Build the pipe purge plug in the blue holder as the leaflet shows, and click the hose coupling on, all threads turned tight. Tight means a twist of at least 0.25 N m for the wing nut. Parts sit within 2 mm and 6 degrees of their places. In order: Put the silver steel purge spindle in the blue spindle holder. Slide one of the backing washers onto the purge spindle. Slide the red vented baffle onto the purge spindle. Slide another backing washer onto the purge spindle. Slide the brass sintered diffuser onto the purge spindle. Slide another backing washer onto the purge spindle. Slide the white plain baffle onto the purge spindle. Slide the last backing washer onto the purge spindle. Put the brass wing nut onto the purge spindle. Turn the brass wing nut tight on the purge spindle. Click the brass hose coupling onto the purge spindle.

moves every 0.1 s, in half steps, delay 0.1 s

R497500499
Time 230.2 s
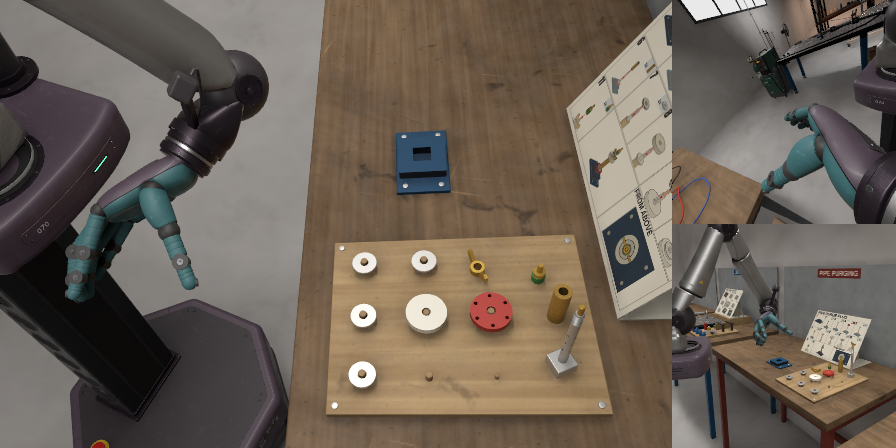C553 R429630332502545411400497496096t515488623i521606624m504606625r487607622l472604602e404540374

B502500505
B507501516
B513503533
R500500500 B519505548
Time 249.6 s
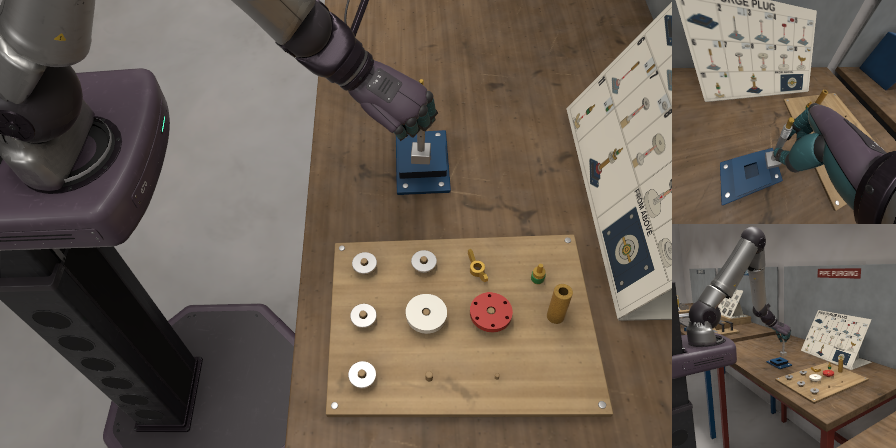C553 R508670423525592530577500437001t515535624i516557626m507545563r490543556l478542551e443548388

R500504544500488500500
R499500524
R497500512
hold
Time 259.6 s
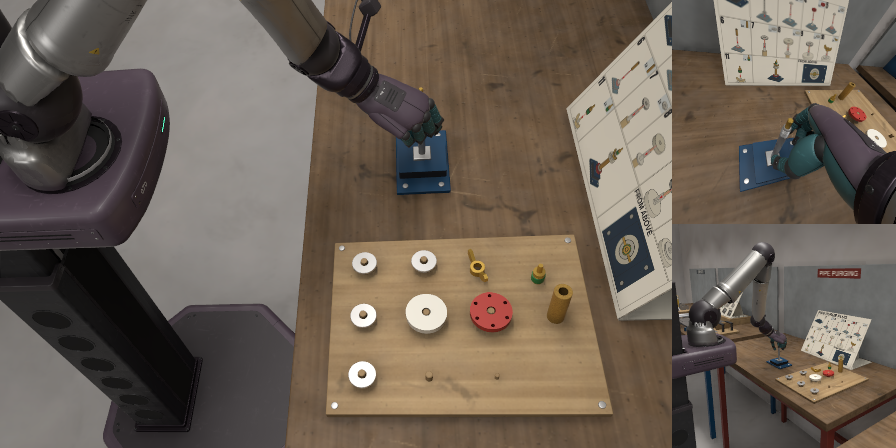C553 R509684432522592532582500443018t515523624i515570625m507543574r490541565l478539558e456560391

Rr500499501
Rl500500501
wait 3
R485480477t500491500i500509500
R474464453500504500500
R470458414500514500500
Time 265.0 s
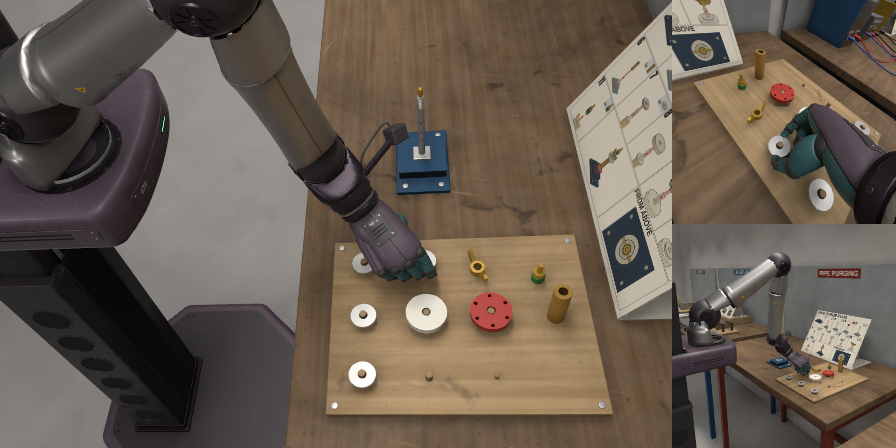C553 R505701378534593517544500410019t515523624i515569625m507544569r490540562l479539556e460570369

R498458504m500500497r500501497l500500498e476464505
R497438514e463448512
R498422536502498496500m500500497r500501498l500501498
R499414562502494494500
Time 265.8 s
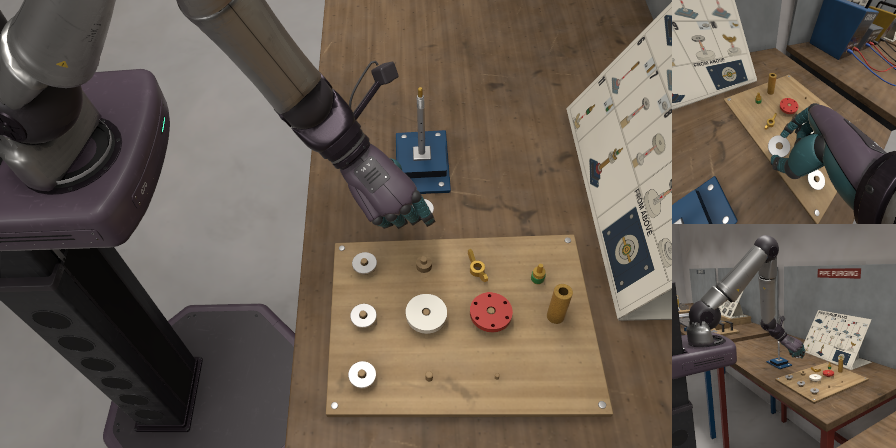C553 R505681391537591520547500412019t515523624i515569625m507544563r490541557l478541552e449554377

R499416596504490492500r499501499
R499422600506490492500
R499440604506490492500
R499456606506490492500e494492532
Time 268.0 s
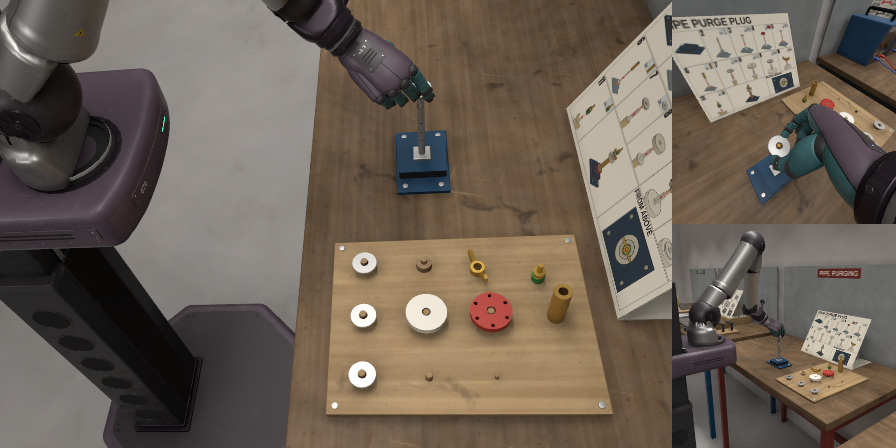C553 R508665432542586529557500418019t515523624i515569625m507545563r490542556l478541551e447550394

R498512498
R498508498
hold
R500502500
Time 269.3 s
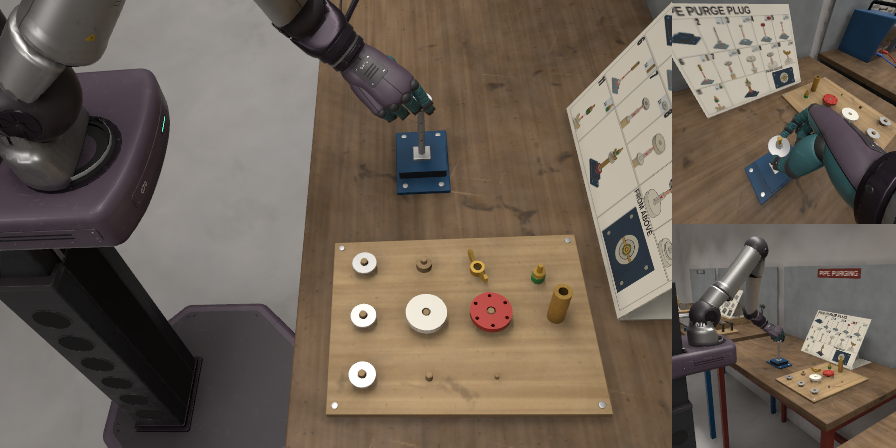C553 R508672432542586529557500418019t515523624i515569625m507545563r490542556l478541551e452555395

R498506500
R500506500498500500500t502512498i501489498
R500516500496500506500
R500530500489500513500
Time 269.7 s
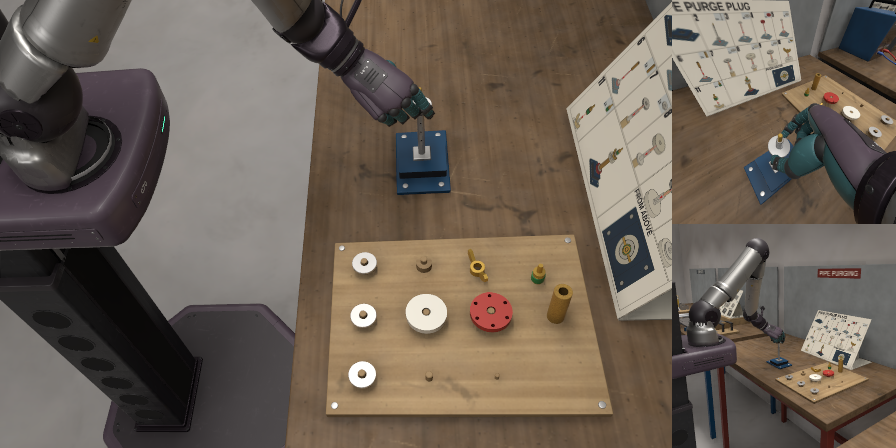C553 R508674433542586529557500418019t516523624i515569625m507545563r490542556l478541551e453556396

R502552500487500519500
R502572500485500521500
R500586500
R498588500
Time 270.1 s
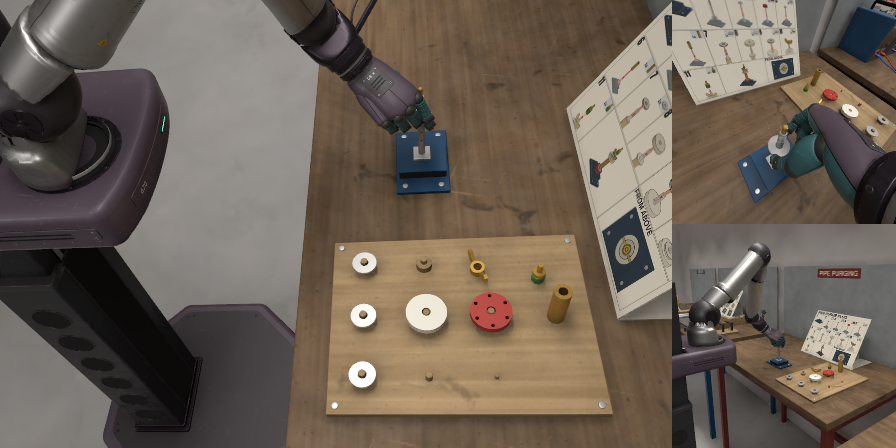C553 R509682433534591523557500418019t517524624i515569626m507545563r490542556l478541551e457561398

R498576498t500511498i502488497
R498562498
R498540498500500500500
R496526498
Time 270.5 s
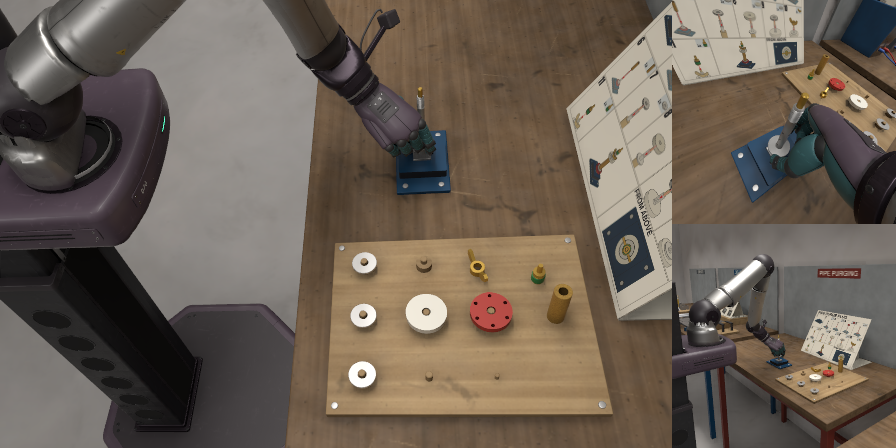C553 R509695433531593521557500418019t517523625i515569626m507545563r490542556l478541551e464572402

hold
hold
hold
hold
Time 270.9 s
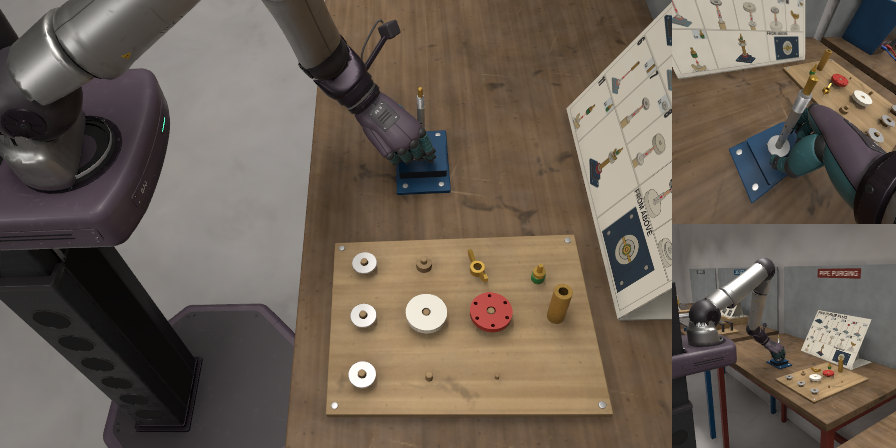C553 R508699433531593521557500418019t517523625i515569626m507545563r490542556l478541551e466574403

Rt499506499i500494499
R494494496t500499500i500499500
R481478481t500498500i500502500e491480482
R470460458t500496500i500504500
R478450423500502500500t500490500i501511500m500499503r500499502l500499502
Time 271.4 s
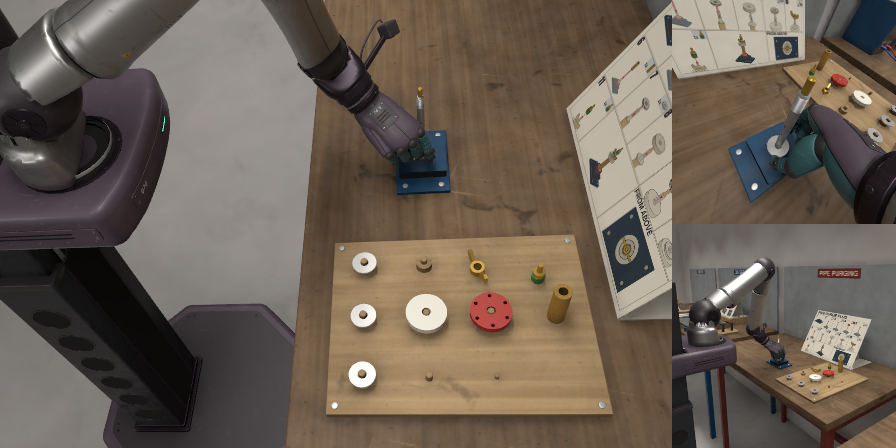C553 R508698432531593521557500418021t517522625i515570626m507545563r490542556l478541551e465574403

R497450392500504500500t499482500i500519500m500499507r501497503l500499504
R519458371m500498507r500499506l500499503
R529464363500504500500t499491499m500500506r500499504l501499505
R533470361500504500500m500500505r500500503
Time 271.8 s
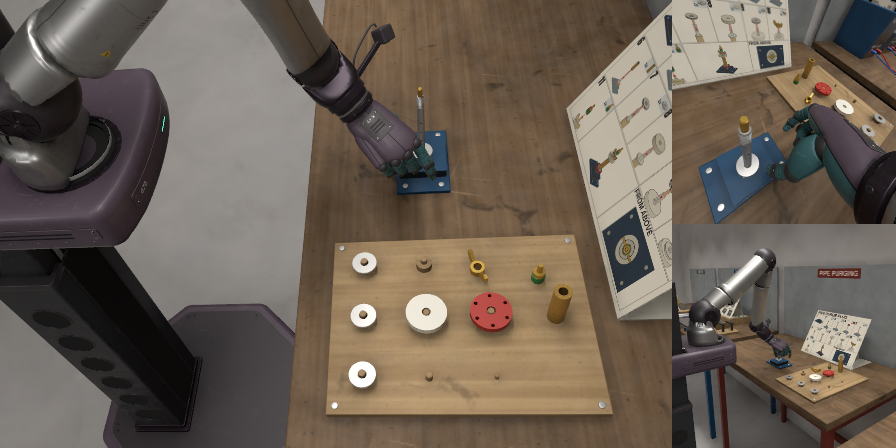C553 R506690417531593521556500417044t516506625i515588626m507543569r490540560l478540554e460564392

R535474362500506500500r500500502l501499504
R535482358r500500502l500500502e472482424
R535490358500506500500r500500502
R535498358r500500502l500500501
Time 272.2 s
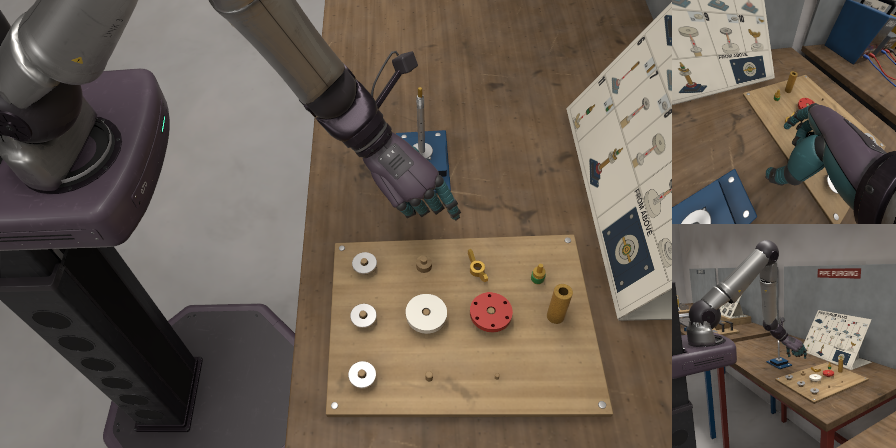C553 R513686394532593520553500415048t515504624i515590626m507543574r490540563l479539559e454559380

R537504358500504500500r500500502
R535510362500504500500
R533514365500506498500
R526514387
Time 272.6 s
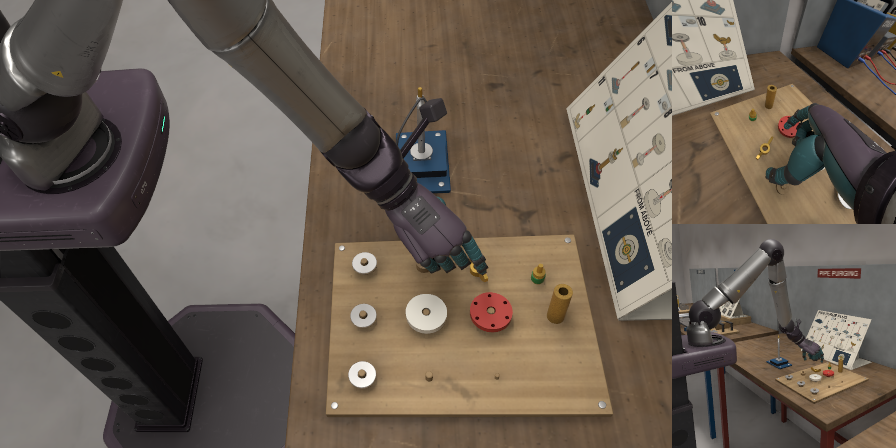C553 R519686370532593519551500414048t515504624i515590626m507543574r490540566l478539560e452560369

R521510411
R513506447
R505502474
hold
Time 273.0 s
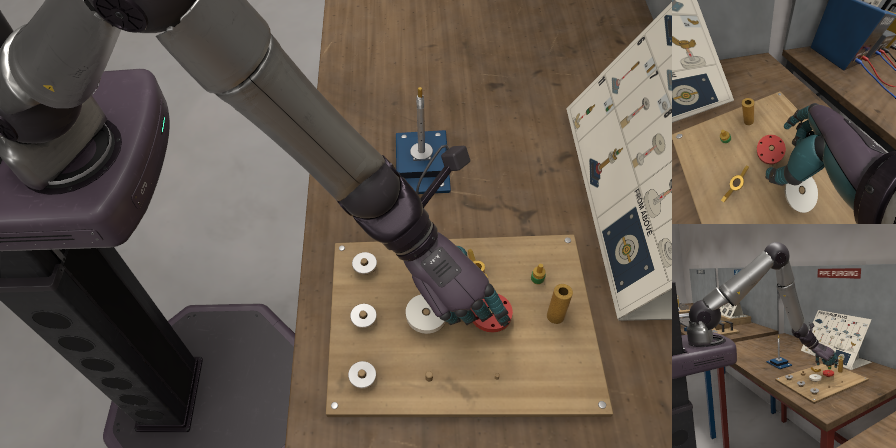C553 R523689354533593519550500413048t515504624i515590626m507543574r490540566l478539560e451563361

hold
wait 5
R498498502
hold
hold
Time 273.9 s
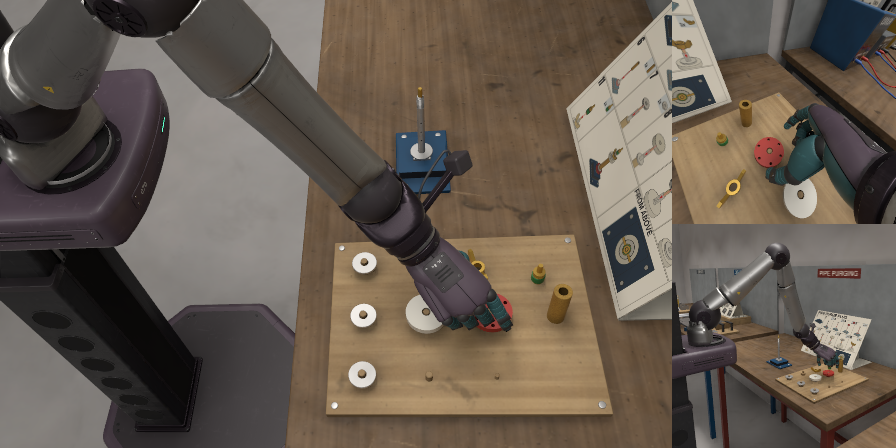C553 R524689353533593519550500413048t515504624i515590626m507543574r490540566l478539560e451563361

R504514504
R508528506
R512542509e527540489
R512546507e527544489
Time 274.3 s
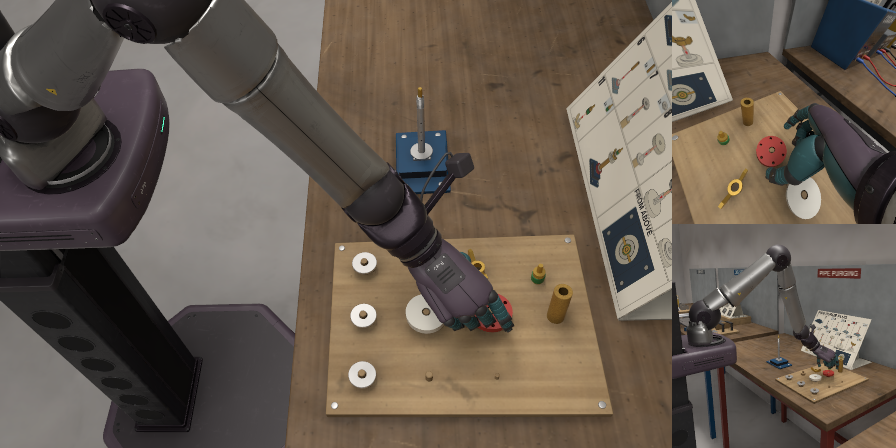C553 R525692354533593519550500413048t515504624i515590626m507543574r490540566l478539560e453565361

R508542506e523540489
R504534504e518534491
R502522502e512522495
R500514500e508514496
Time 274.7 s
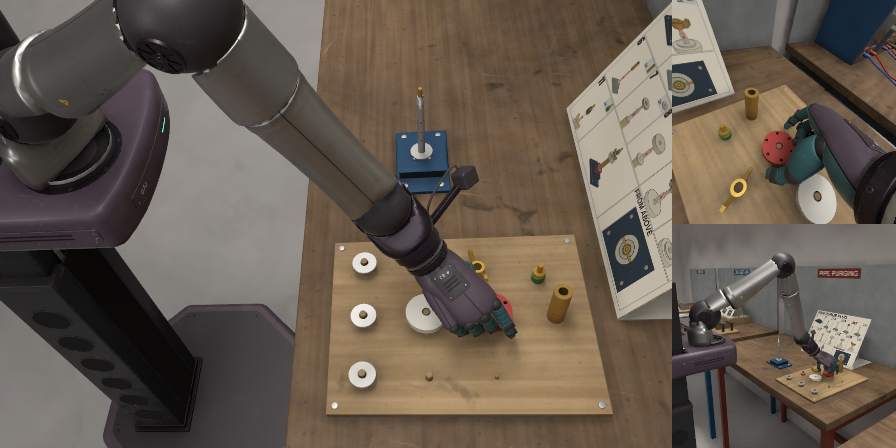C553 R526698355533593519550500413048t515504624i515590626m507543574r490540566l478539560e457571359

Re504508498
hold
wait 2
Rt500507501i500496500
hold
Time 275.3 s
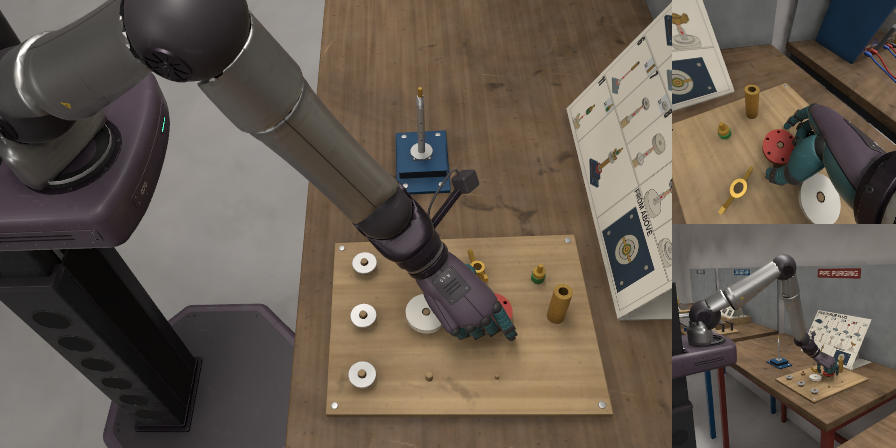C553 R526700355533593519550500413048t515504624i515590626m507543574r490540566l478539560e457573359

Ri500496500
Rt500503500i500496500
Ri500496500
Rt500497500i500496500
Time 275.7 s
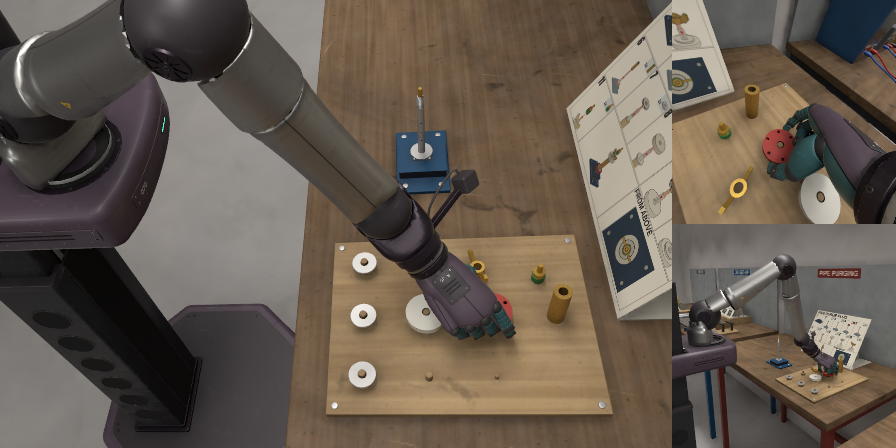C553 R526700355533593519550500413038t515511625i515584626m507543574r490540566l478539560e457573359

Ri500496500
Ri500496500
Rt500498500i500495500
Rt500502500i500497500
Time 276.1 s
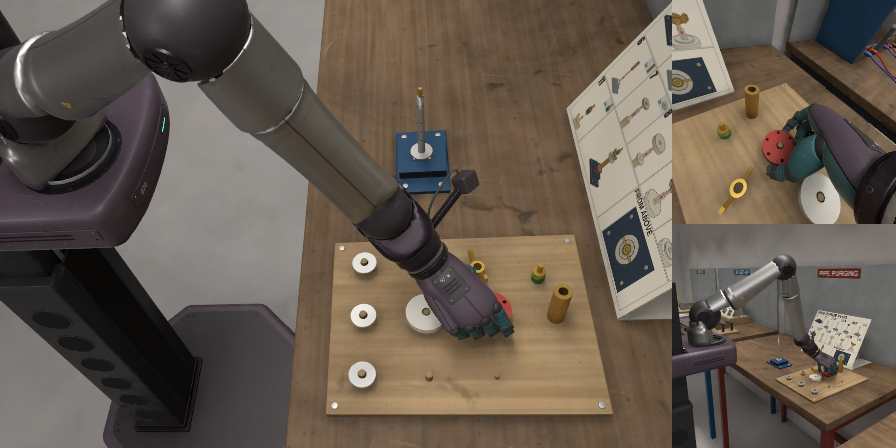C553 R526700355533593519550500413039t515508625i515581626m507543574r490540566l478539560e457573359

Rt500510499i501490499m500500498r500500498l501500498
Rt500516499i501484498m500500497r500500497l501500497
Rt500515498i501484497m500500497
Rt501517498i502481497m500500497r500500497l501500497
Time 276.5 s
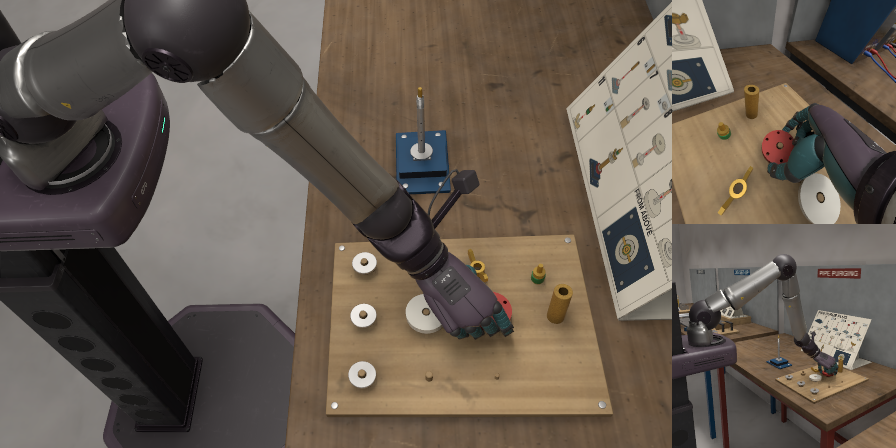C553 R526700355533593519550500413035t515511625i515578626m507544572r490540564l479539558e457573358

Rt501517498i502480497m500500497r500500497
Rm500500497l501500498
R498494502m500500497r500500497l500500498
R498486502i502481496m500500497l500500498
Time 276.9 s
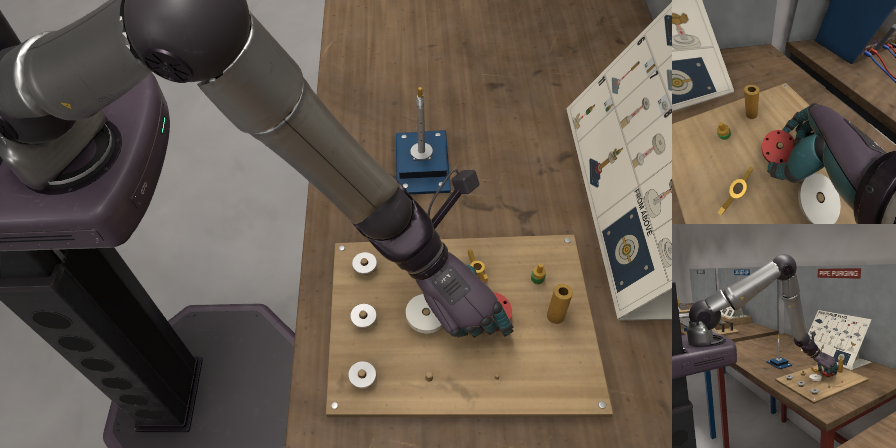C553 R526700355533593519550500413034t516512625i515578626m507544568r490540561l479539555e457573358

R496468506
R493444512m500500497r500501498l500501498
R490426536
R483418565500500498500
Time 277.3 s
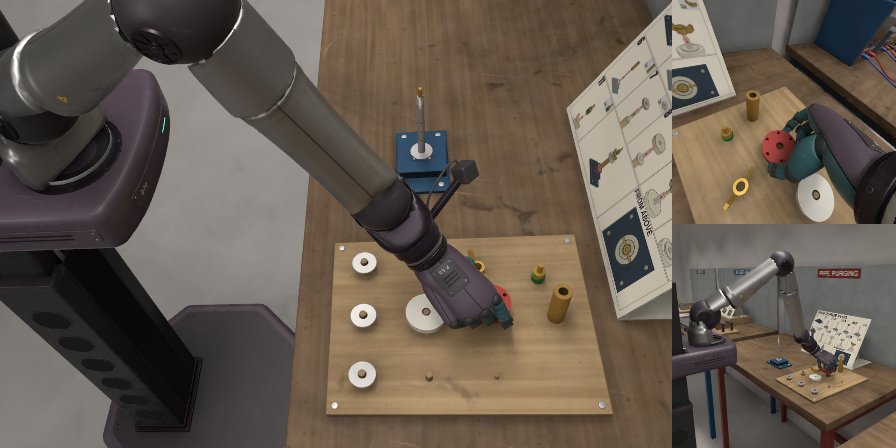C553 R526694356533593519550500413035t516511625i515578625m507544564r490540558l479540552e456570360

R477420593502500496500t500518498m500501499r499501499l500501499e467434558
R472422609e465436560
R472424613504500496500
R472424615502500496500r500502499l500501499
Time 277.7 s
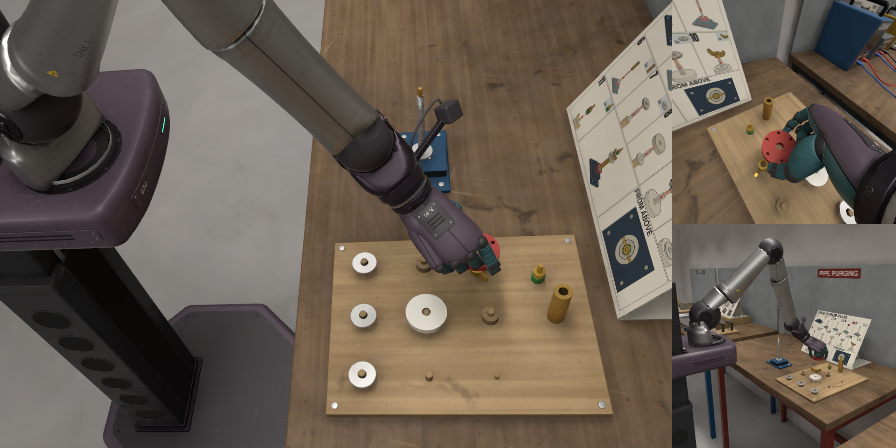C553 R523681371535592519549500413035t515511625i515577625m507545563r490541557l478541551e450558370

R472424615504500494500
R472426617
R470430619502500496500
R470440623502500496500
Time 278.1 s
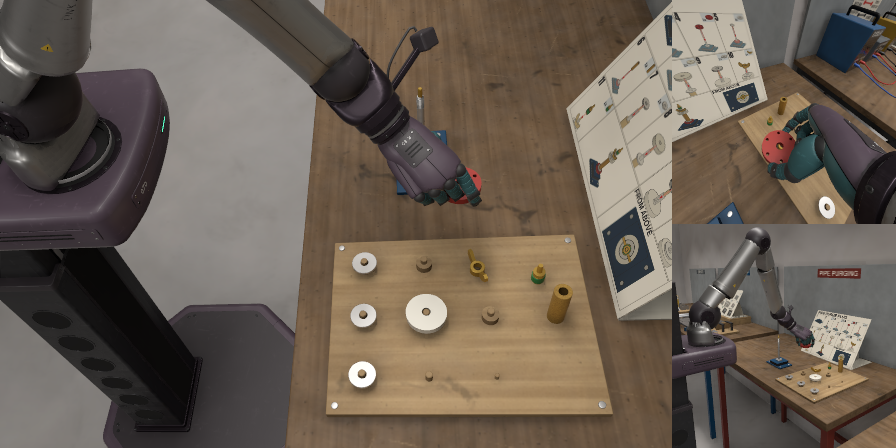C553 R518668390537590521549500413035t515511625i515577625m507545563r490543556l478542551e443549380

R470452625502500494500
R468468625
R470480615504500496500
R475490595
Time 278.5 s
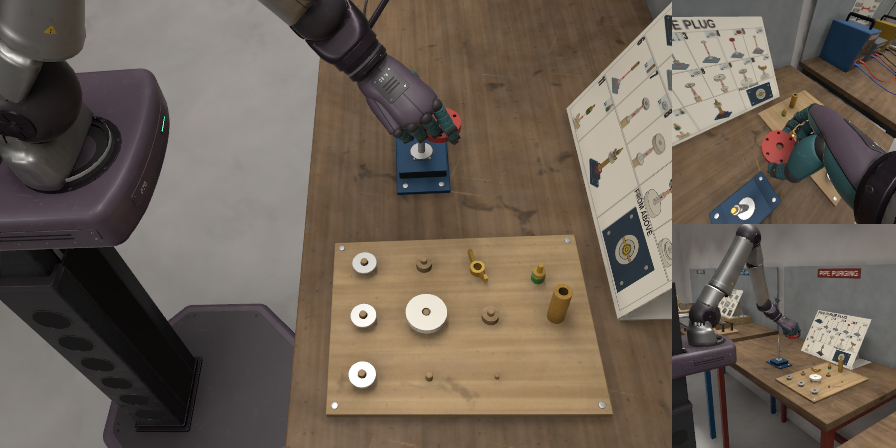C553 R513661411540589522549499413035t515511625i515577625m507545563r490543556l478542551e439544390

R483494565
R490498536
hold
hold
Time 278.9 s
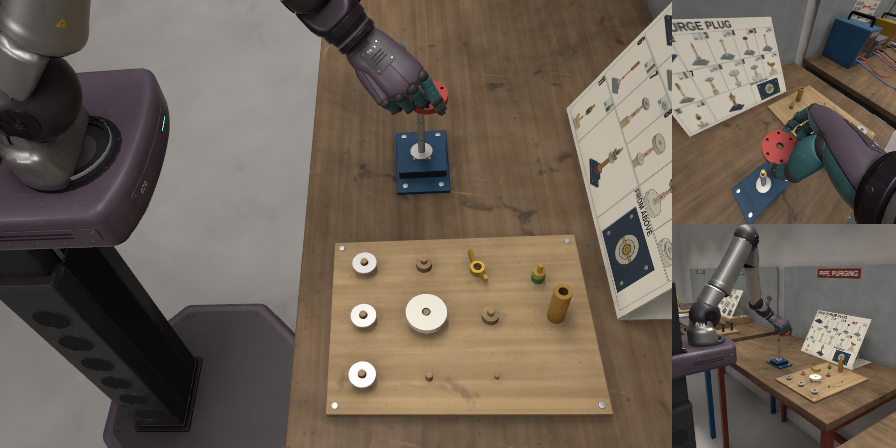C553 R511660423541589523549500413035t515511625i515577625m507545563r490543556l478542551e439545395

R498498498
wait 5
R498498496
hold
R498498496500500498500
hold
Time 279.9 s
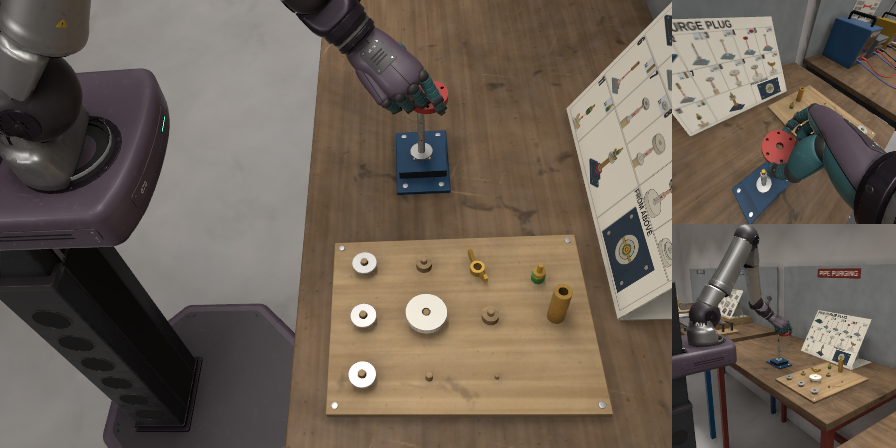C553 R511660422540589523549500413035t515511625i515577625m507545563r490543556l478542551e440545395

hold
hold
R493500512
R491502528
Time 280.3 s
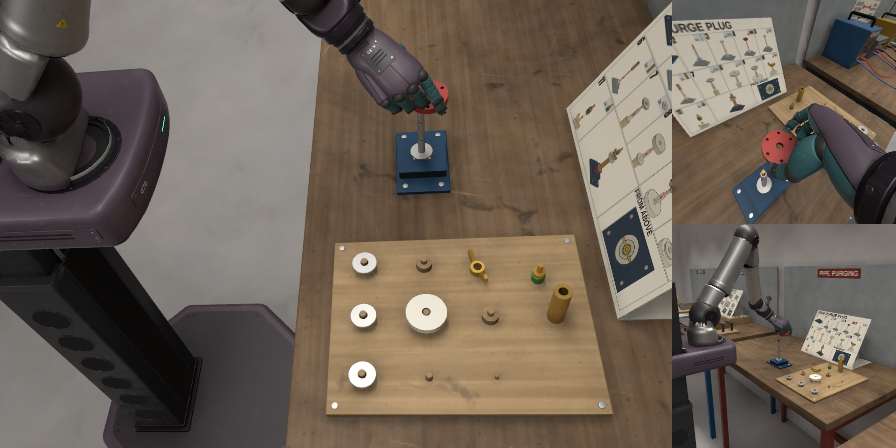C553 R511660422541588523549500413035t515511625i515577625m507545563r490543556l478542551e440545395

R488504543
R486506545
R488506539
R489508529
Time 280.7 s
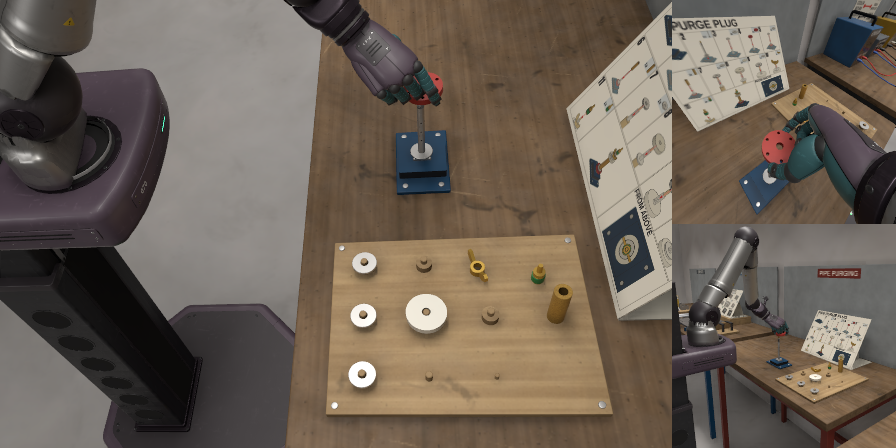C553 R510661429541588523549500413035t515511625i515577625m507545563r490543556l478542551e441546398

R493514518
R494520508e522518503
R496524500e522518501
R498522498
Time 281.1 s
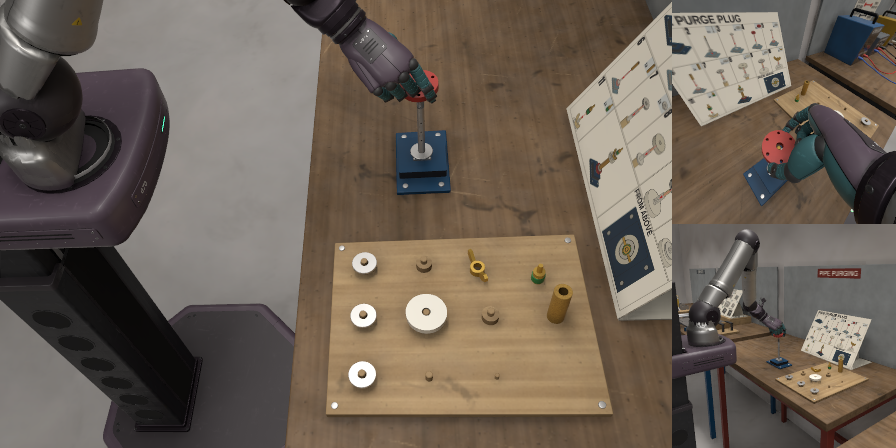C553 R509664433541588523549500413035t515511625i515577625m507545563r490543556l478542551e444548400

R498518496
R498512498
R498508498
hold
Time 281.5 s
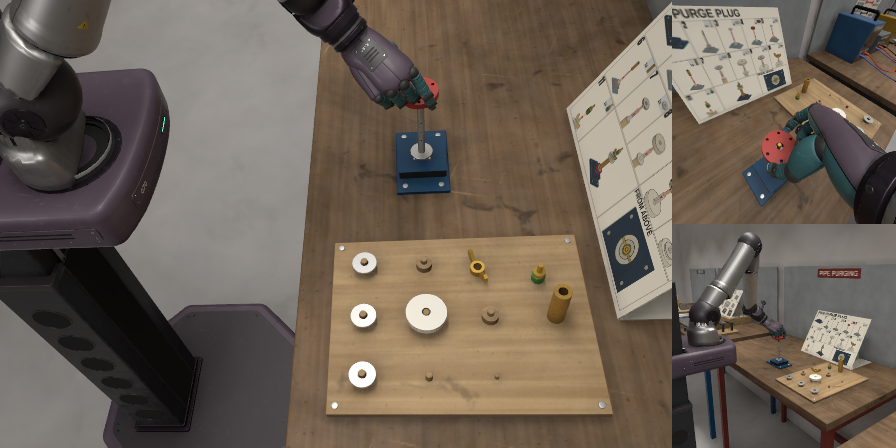C553 R509667432541588523549500413035t515511625i515577625m507545563r490543556l478542551e446550400

R500502498
hold
hold
hold
R496508498
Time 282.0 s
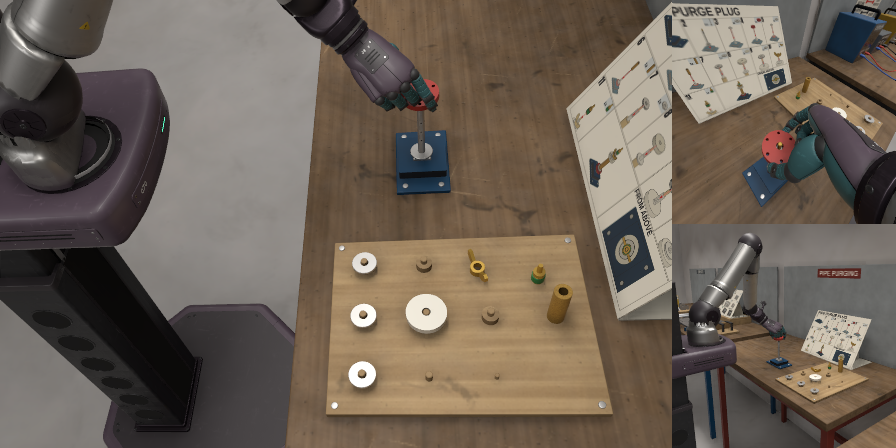C553 R509668432541588523549500413035t515511625i515577625m507545563r490543556l478542551e447551400

R496516498
R496522498
R496522498
R496518498
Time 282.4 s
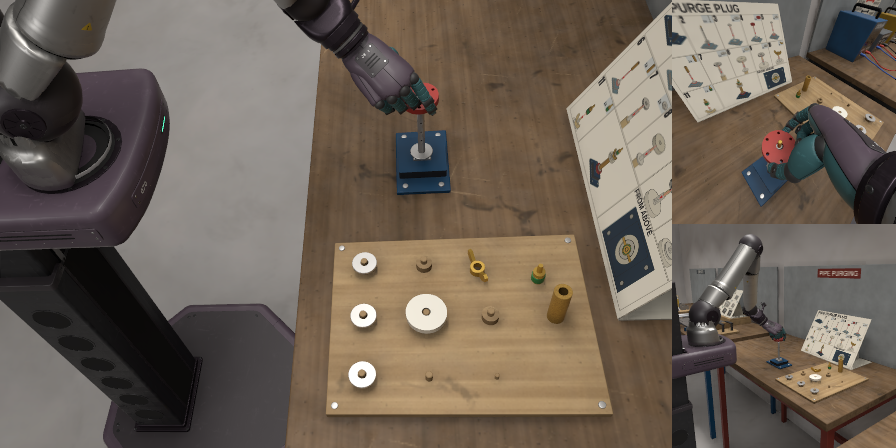C553 R509670432541588523549500413035t515511625i515577625m507545563r490543556l478542551e449552401

R496512498
R498508498
R500506500500500502500
R500516500498500506500
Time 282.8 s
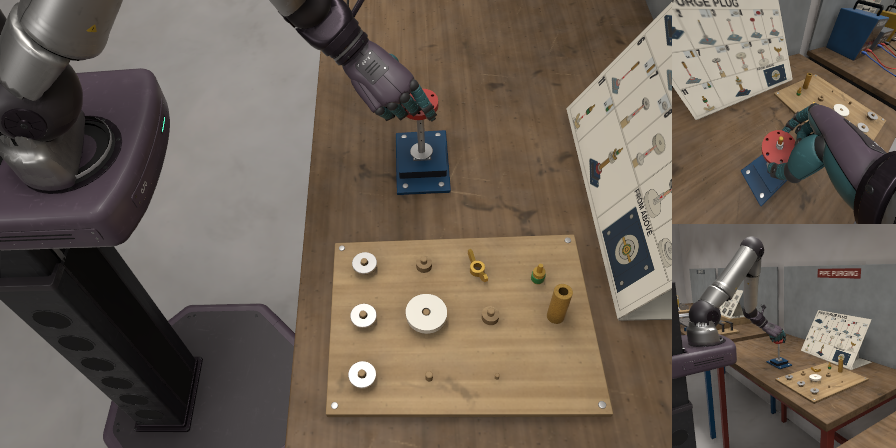C553 R509673432541588523549500413035t515511625i515577625m507545563r490543556l478542551e450554402

R500530500496500510500
R500554500491500514500
R502572500491500514500
R500586498494500510500
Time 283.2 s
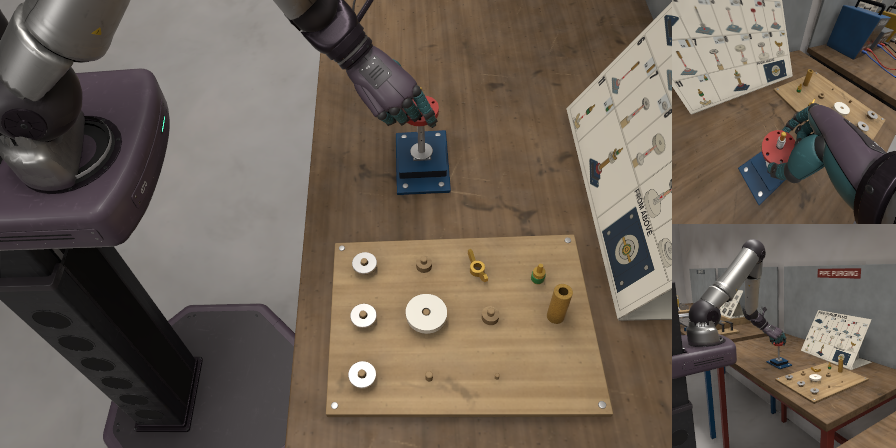C553 R509677433537591521549500413035t515511625i515578625m507545563r490543556l478542551e453557403

R498586498
R498576498
R496560498
R498540498
